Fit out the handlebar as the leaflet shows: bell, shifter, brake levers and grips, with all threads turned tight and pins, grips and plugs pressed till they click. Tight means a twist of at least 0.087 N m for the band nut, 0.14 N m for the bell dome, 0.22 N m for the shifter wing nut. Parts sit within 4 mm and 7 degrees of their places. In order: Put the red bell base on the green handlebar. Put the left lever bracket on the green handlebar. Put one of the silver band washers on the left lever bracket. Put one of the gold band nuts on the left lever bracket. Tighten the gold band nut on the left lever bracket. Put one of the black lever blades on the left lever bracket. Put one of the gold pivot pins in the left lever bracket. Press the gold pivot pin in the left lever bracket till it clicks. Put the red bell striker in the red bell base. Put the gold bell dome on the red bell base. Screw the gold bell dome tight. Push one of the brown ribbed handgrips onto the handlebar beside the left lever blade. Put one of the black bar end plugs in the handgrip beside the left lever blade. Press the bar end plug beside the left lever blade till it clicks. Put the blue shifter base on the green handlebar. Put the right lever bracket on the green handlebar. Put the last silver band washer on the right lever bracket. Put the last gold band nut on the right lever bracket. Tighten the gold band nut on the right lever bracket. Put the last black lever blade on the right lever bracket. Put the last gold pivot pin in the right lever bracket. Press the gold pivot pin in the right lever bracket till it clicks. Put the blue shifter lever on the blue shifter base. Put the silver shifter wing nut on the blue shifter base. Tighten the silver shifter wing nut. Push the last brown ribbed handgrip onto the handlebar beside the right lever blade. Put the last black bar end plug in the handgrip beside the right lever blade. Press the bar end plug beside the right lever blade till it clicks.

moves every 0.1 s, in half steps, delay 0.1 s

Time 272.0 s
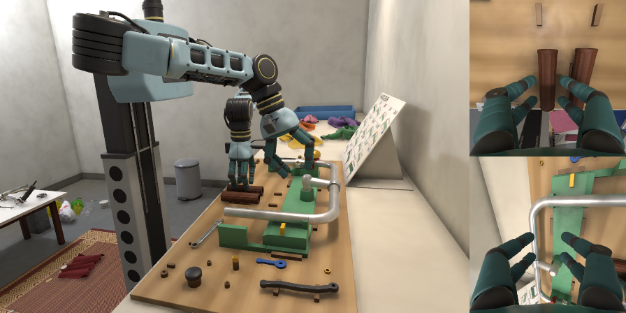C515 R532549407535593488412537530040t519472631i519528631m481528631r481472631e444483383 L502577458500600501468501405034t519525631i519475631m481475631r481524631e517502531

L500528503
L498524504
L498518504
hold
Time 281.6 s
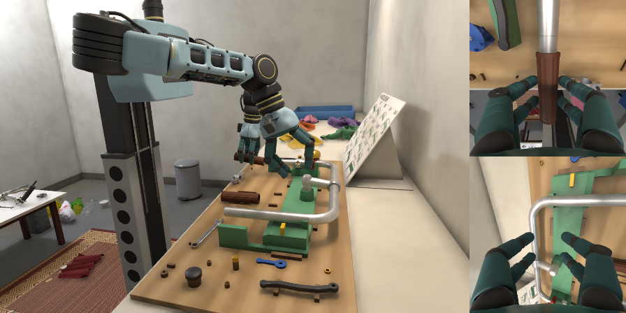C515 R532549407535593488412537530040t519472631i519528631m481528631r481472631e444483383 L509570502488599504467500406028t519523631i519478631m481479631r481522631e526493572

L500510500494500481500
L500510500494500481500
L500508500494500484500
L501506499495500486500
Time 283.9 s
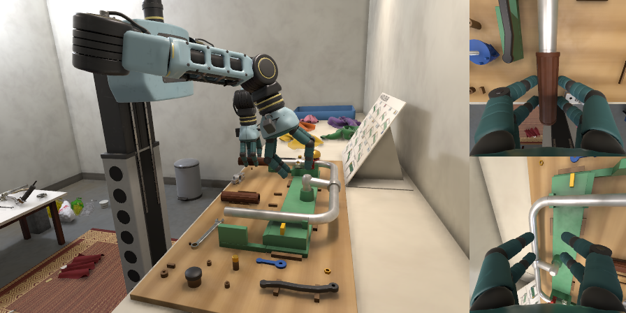C515 R532549407535593488412537530040t519472631i519528631m481528631r481472631e444483383 L513572501507600498467500406026t519521631i519479631m481480631r481521631e526494573

L510502496
L507502499
L504502499
hold
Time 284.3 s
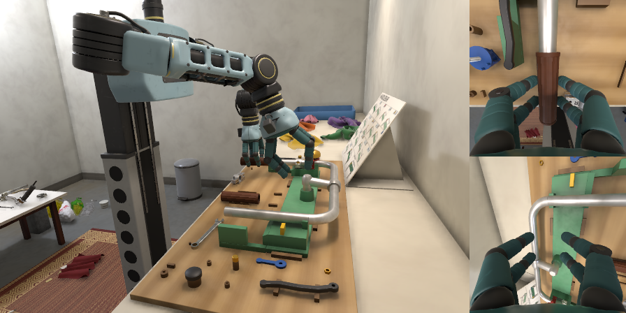C515 R532549407535593488412537530040t519472631i519528631m481528631r481472631e444483383 L515572500507600498467500406026t519521631i519479631m481480631r481521631e526494572

hold
L500500500
hold
hold
hold
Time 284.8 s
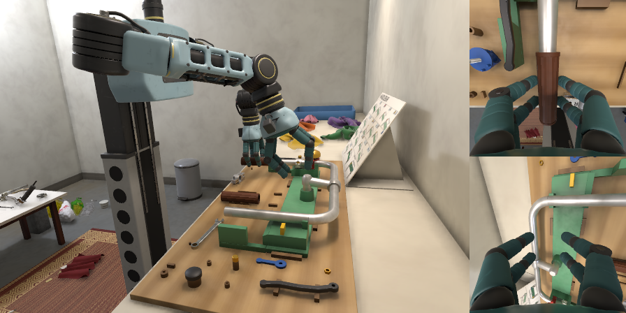C515 R532549407535593488412537530040t519472631i519528631m481528631r481472631e444483383 L515572500507600498467500406026t519521631i519479631m481480631r481521631e526494572

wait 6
Lt500497499i500506498m500505498r500494498
L501502501
L504502499
L509502498
L517502495i500506498
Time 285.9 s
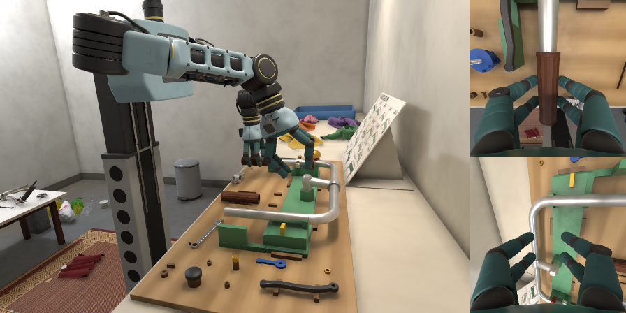C515 R532548407535593488412537530040t519472631i519528631m481528631r481472631e444483383 L516572500507600498467500406026t519521631i519479631m481480630r481521631e526494572

L524502491
L533502489
L539502486
L543502485
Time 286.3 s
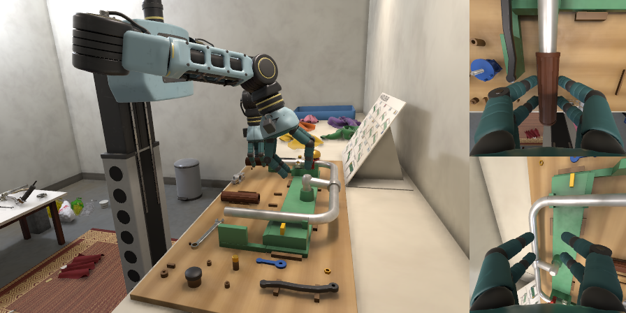C515 R532548407535593488412537530040t519472631i519528631m481528631r481472631e444483383 L520572498507600498467500406025t519521630i519479631m481480630r481521630e526493571

L543502485
L543502485
L542502486
L536500489
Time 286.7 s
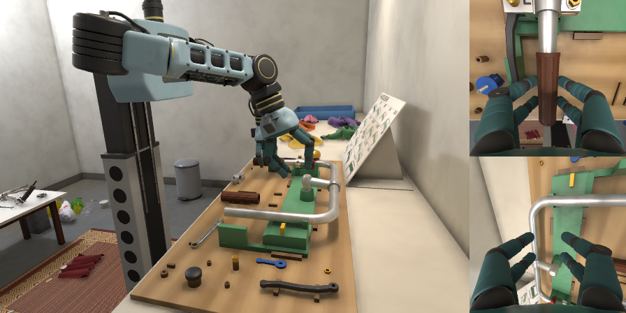C515 R532548407535593488412537530040t519472631i519528631m481528631r481472631e444483383 L527572496506600498467500406025t518521630i519479631m481480630r481520630e527493570

L529500490
L523502493
L520502492
L514502495
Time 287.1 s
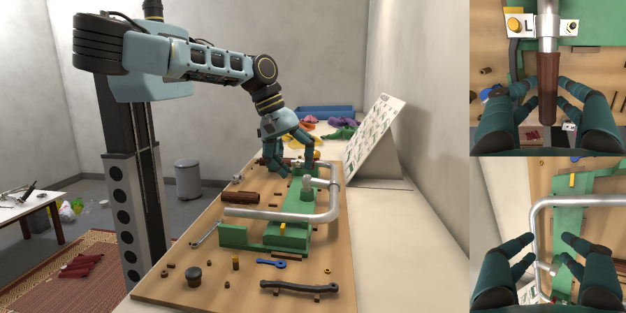C515 R532549407535593488412537530040t519472631i519528631m481528631r481472631e444483383 L532572494506600498467500406025t518521630i519479631m481480630r481520630e527493568

L510502496
hold
hold
hold
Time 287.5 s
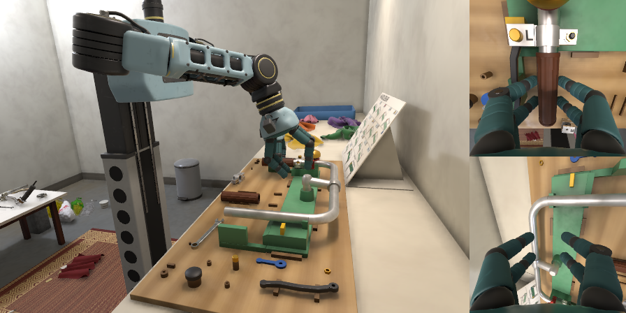C515 R532548407535593488412537530040t519472631i519528631m481528631r481472631e444483383 L533572494507600498467500406025t518521630i519479631m481480630r481520630e527493567

R508504515
R520506531
R539512557
R556516579
R568520598e600514550
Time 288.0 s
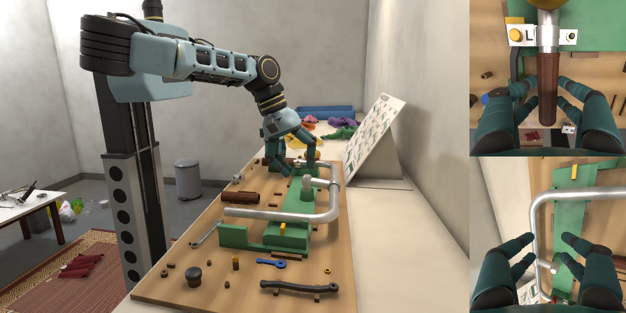C515 R535549411535593488412537530040t519472631i519528631m481528631r481472631e448483384 L533572494507600498467500406025t518521630i519479631m481480630r481520630e527493567

R576522610 Le503492497
R578522615
R580524617
R580524617
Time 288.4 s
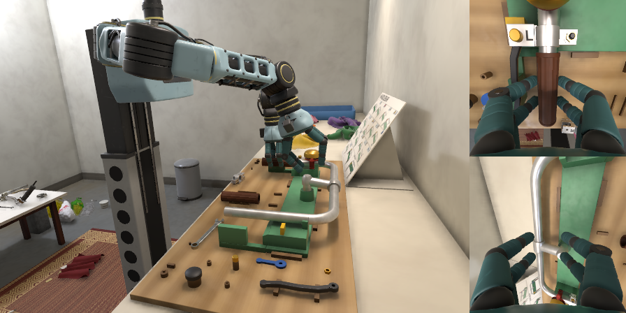C515 R546553427535593488412537530040t519472631i519528631m481528631r481472631e464486393 L533572494507600498467500406025t518521630i519479631m481480630r481520630e527492567

R579528610
R571538590
R559548565
R545556537
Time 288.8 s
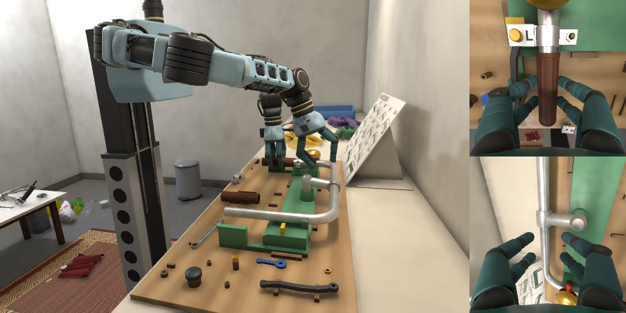C515 R559557444534593488412536530040t519472631i519528631m481528631r481472631e478490408 L533572494507600498467500406025t518521630i519479631m481480630r481520630e528492567

R535560514
R525558501
R519550494
R512540495
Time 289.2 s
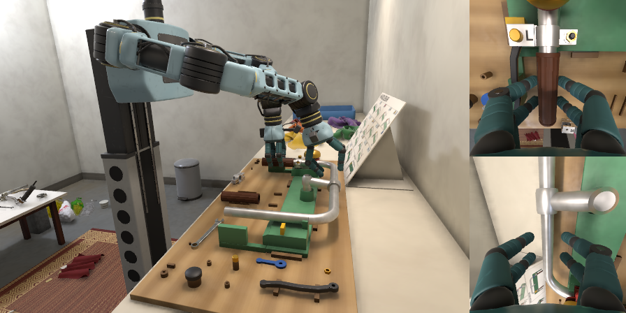C515 R565566448535593488412537530040t519472631i519528631m481528631r481472631e483495417 L533572494507600498467500406025t518521630i519479631m481480630r481520630e528492567

R509528495
hold
hold
hold
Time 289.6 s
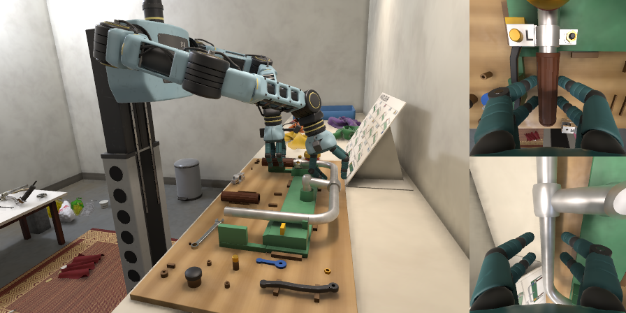C515 R567571448535593488412537530040t519472631i519528631m481528631r481472631e483497420 L533572494507600498467500406025t518521630i519479631m481480630r481520630e528492567

hold
R499502499
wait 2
R497502497
hold
R499502499
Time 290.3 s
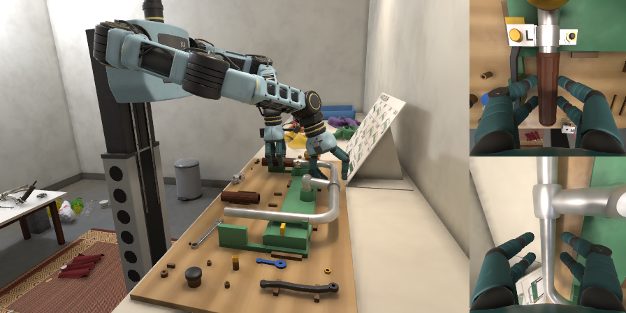C515 R567571447535593488412537530040t519472631i519528631m481528631r481472631e483497420 L533572494507600498467500406025t518521630i519479631m481480630r481520630e528492567

hold
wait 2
Rt500512500i500488500m500488500r500512500
hold
Rt500511500i500488500m500488500r500512500
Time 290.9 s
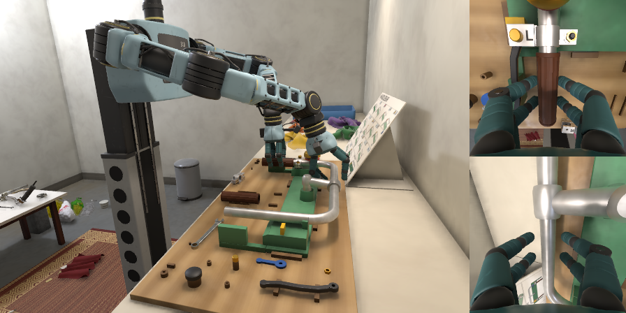C515 R568571447535593488412537530035t519475631i519526631m481526631r481474631e483497420 L533572494507600498467500406025t518521630i519479631m481480630r481520630e528492567

Rt500507498i500489497m500489497r500511497
Rt500514493i500477489m500477489r500521490
Rt500522488i500466480m500466480r500532481
Rt500520490i500468482m500468482r500529483
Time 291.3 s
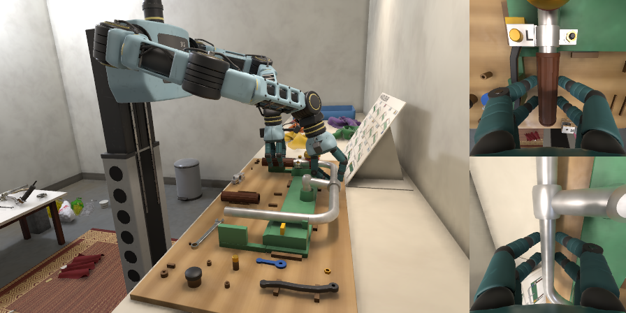C515 R567571447535593488412537530017t519484631i519517631m481517631r481484631e483497420 L533572494507600498467500406025t518521630i519479631m481480630r481520630e528492567

Rt500522489i500466479m500466479r500532480
Ri500465478m500465478r500533480
hold
hold
Lt500497499i500507498m500505499r500496499
hold
R497494500
hold
hold
L500500500
hold
hold
R497496500
R496498501
R496500501
L500502500
R496502501
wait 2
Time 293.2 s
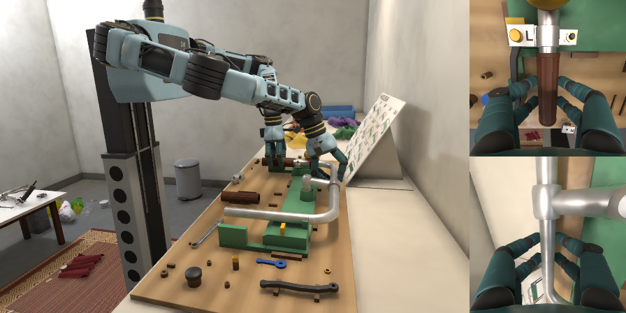C515 R568572447535593488412537530015t519485630i519516631m481516631r481485630e483497420 L534572494506600498467500406025t518521630i519479631m481480630r481521630e528492567

Lt500495499i500509498m500507499r500493499
Lt500491497i500516495m500514496r500487496
Lt500487495i500521492m500519493r500481493
Lm500519493r500481493
hold
Li500521491
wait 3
L503500500
L504502499
L509502498
L510502496
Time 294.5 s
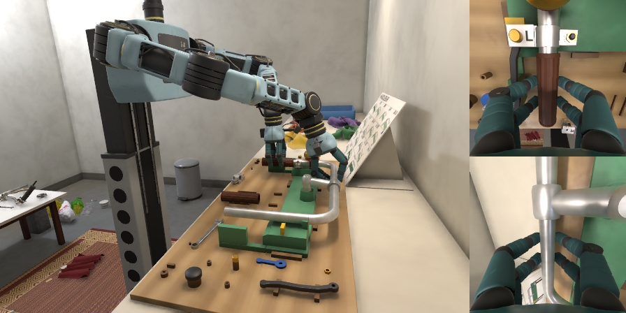C515 R567572447535593488412537530015t519485630i519516631m481516631r481485630e483498420 L534573494506600498467500406023t518519630i519480630m481481631r481519630e528492567

L513500496
L513500496
L514500495
Lt501489496i500520492m500519492r500481492
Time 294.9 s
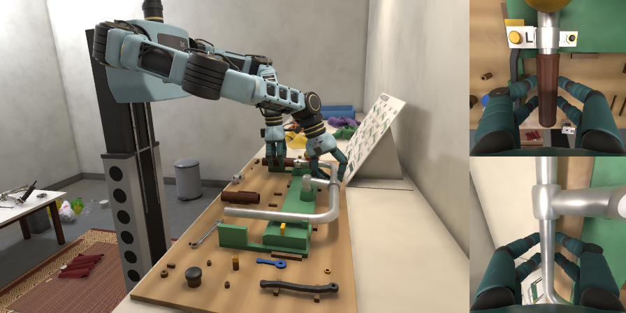C515 R567572447536593488412538530015t519485630i519516631m481516631r481485630e483498420 L534573493506600498467500406023t518519630i519480630m481481631r481519630e528492566

hold
hold
hold
L513500496
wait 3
Lt500492498i500516495m500515495r500485495
L509500498t500494499i500513496m500512496r500488496
L504500499t500495499i500511497m500510497r500490497
L500500500t500496499i500510497m500509497r500492497
L496500501i500509497m500508497r500493498
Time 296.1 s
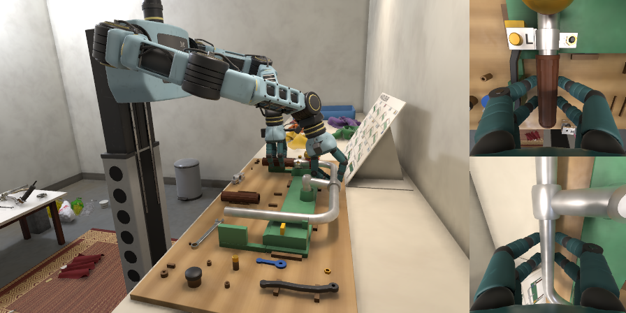C515 R567572447535593488412537530015t519485630i519516631m481516631r481485630e483498420 L534573493506600498467500406024t518520630i519480631m481481631r481519630e528492566

L496500501t501497500i500508498m500507498
L494500503i500507498m500506498r500494499
hold
L491502502t500497499i500507498
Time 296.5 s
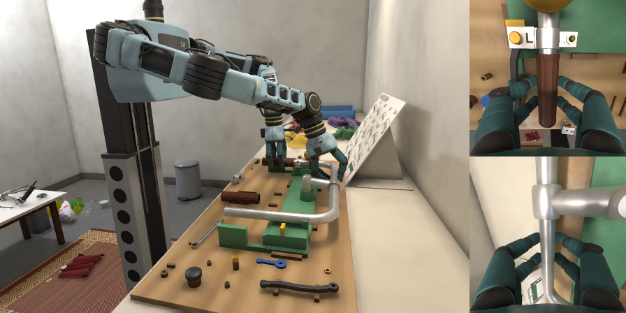C515 R568572447535593488412537530015t519485630i519516631m481516631r481485630e483498420 L534573493507600498467500406025t519520631i519479631m481481631r481520630e528492567

L490502504i500506498m500506498r500494498
L489502502m500505498
L487502504r500495498
hold
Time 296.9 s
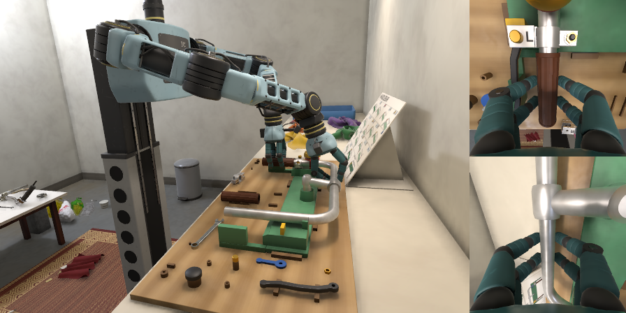C515 R568572447535593488412537530015t519485630i519516631m481516631r481485630e483497420 L534573494507600497467500406025t519520630i519479631m481481631r481520631e528492567

hold
hold
L491500502m500505499
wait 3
R496500501
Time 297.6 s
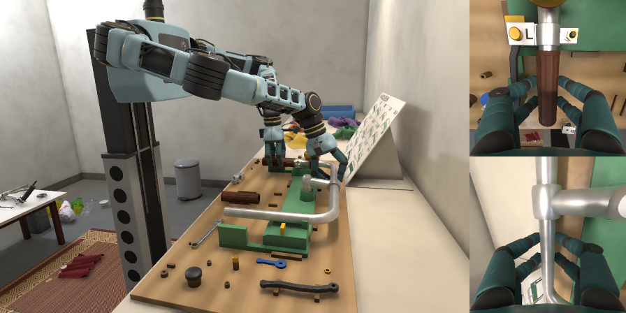C515 R567572447535593488412537530015t519485630i519516631m481516631r481485630e483497420 L533573494507600498467500406025t519520630i519479631m481481631r481520630e527492567

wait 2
Lt500499499i500503499m500502499r500498499
Lt500501500i500500501m500501500r500501500
Lt500502500i500498500m500498500r500502500
Lt500504500i500496500m500496500r500504500
hold
Lt500502500m500496500
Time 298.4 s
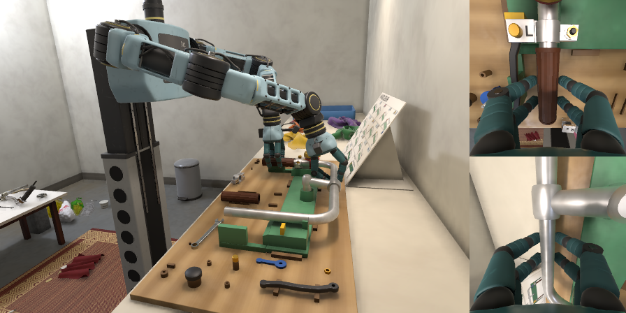C515 R567572447535593488412537530015t519485630i519516631m481516631r481485630e483497420 L532573494507600498467500406031t519524630i519477631m481478631r481523631e527492567

Li500498500r500502500
Lt500501500m500498500
Lt500501501
Lm500499500
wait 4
L497500500
L496500498
hold
